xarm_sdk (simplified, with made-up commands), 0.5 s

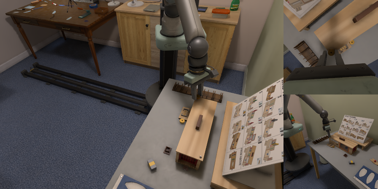R 623 56 94, 14 10 -98, 58 -81 0, 27. Base. Camera 1229 -146 671, -73 -6 -68, -2 100 -6
arm.set_servo_cartesian([622.7, 56.0, 93.9, -180.0, -10.2, 35.4])
arm.set_gripper_position(205)
base.move(0.0, 0.0, 0.0)

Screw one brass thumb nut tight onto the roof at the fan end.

arm.set_servo_cartesian([628.1, 57.8, 93.8, -180.1, -10.2, 33.7])
arm.set_gripper_position(83)
base.move(0.0, 0.1, 0.0)
